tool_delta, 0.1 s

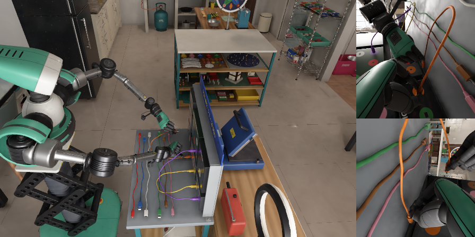R 39 1040 960, 74 66 11, -15 0 99, 0, tips 15 41 124, 17 51 125, 6 44 63, -10 42 56, -22 42 51. L -9 974 1095, 77 64 5, -7 1 100, 2, tips 15 -34 124, 16 -58 126, 7 -45 63, -10 -43 56, -22 -42 51. Base. Camera 1840, 1 62 78, 100 -2 0

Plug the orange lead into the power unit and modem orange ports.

R478497501498499499501t501490500i499512500m500499509r500499505l500499505 L500500500500500500498t501490497i502510497m500500500r500501499l500500500 B500500500
